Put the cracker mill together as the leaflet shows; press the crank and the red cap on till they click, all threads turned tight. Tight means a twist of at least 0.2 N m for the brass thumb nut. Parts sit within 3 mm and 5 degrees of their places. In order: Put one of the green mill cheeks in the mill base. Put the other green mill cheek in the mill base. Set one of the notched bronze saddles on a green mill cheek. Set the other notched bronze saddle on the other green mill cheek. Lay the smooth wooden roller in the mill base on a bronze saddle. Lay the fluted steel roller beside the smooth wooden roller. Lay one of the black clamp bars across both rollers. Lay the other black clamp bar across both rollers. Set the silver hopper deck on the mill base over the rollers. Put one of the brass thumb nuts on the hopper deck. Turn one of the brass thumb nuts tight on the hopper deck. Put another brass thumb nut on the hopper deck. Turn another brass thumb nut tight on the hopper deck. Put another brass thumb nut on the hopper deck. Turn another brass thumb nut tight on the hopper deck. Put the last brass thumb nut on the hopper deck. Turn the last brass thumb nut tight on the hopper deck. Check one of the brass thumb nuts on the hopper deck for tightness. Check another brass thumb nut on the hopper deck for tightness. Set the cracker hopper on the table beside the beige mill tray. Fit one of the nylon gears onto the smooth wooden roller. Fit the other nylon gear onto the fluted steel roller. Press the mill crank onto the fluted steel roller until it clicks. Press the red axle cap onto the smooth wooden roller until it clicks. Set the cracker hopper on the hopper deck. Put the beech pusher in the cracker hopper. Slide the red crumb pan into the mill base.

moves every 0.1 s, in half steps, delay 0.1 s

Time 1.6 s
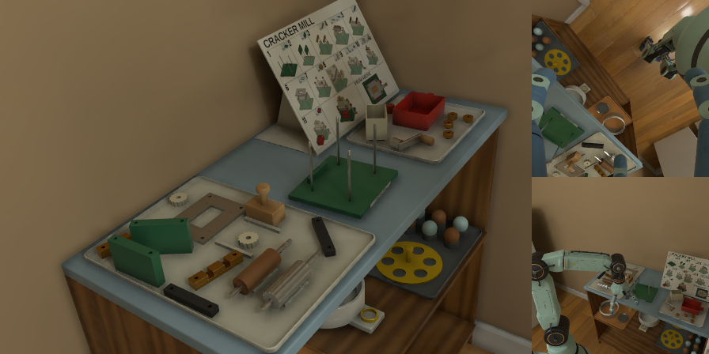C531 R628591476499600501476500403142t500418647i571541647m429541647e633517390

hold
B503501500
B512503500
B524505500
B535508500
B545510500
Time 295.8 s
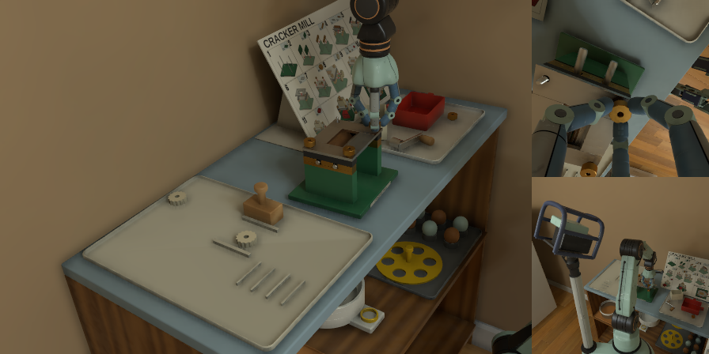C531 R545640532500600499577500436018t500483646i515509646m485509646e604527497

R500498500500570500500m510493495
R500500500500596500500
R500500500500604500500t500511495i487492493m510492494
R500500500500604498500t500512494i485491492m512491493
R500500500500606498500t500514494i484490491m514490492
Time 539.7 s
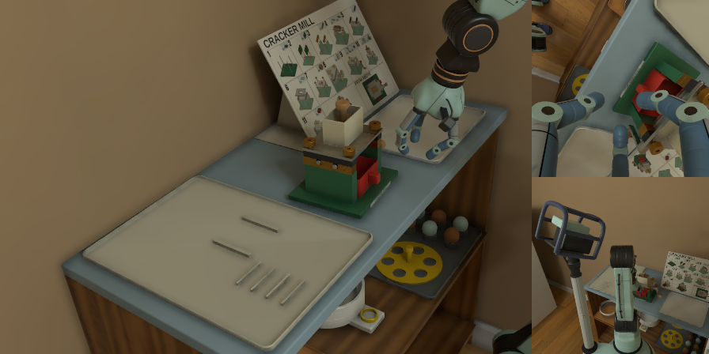C531 R561640504473595517421468553041t500472647i525514646m475514647e635517482

hold
hold
hold
hold
hold
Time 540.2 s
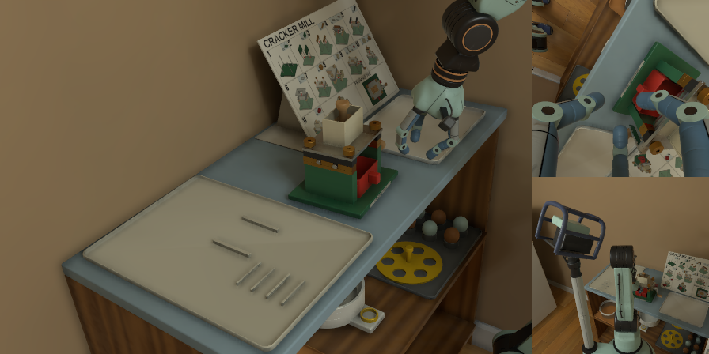C531 R561641504473595517421469553041t500472647i525514646m475514647e635517482

hold
hold
hold
hold
hold
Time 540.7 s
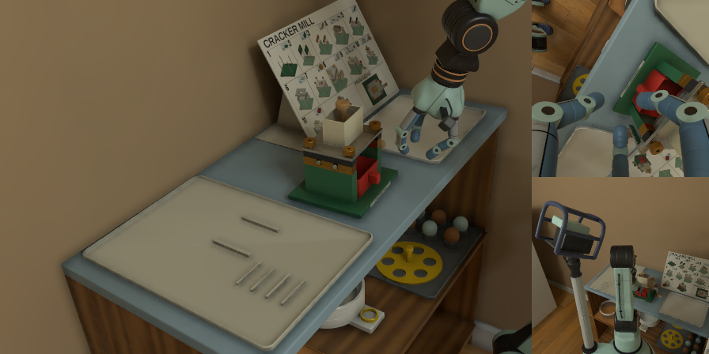C531 R561641504473595517421469553041t500472647i525514646m475514647e635517482

done
